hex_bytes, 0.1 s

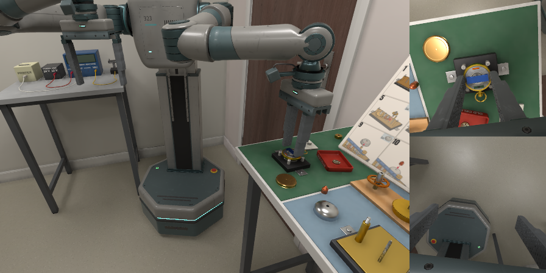R -319 183 684, 0 100 0, -99 0 10, 128. L 228 323 511, -1 100 1, -28 -1 96, 41. Camera 375, -1 49 87, 100 2 0

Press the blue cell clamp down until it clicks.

7FF800800800800800000800801800800800800A57
